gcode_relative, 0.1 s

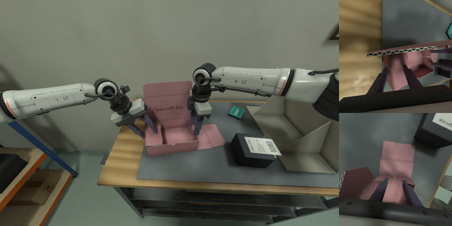R 532 -116 87, 0 0 -100, -99 -13 0, 52. L 504 92 83, 6 -42 -91, 13 -90 42, 54. Base. Head 0 42. Camera 150 1 520, 74 0 -67, 0 -100 0

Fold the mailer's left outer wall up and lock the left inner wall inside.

T1 G91 G1 X0.0 Y0.0 Z0.0 A0.0 B0.0 C0.0 S51.9
T2 G91 G1 X0.0 Y0.3 Z-4.5 A5.1 B0.6 C0.0 S44.1
